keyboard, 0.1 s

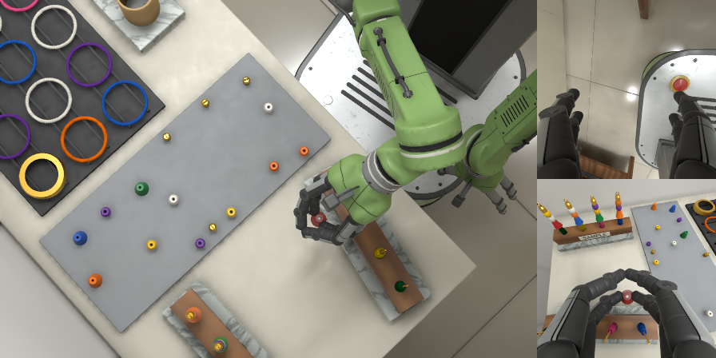R 61 1226 115, -54 77 -34, -54 0 84, 0, tips 18 -8 146, 18 5 147, -18 14 146, -18 -13 147. L 427 1753 246, 18 98 -11, -79 20 57, 126, tips 18 74 147, 18 -74 147, -18 -74 147, -18 74 147. Base. Camera 2146, 0 99 14, 100 0 0

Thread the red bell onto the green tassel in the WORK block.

R> d22 r8 s14 q1
